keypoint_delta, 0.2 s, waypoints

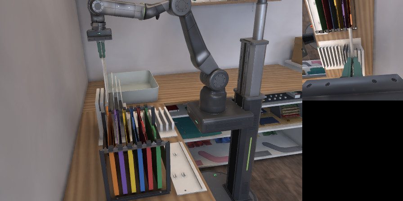R -247 256 1171, 0 100 0, -99 0 -16, 4. Base. Camera 766, -2 40 92, 100 5 0

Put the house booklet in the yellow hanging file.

R517499400495500500504499501 B500500500
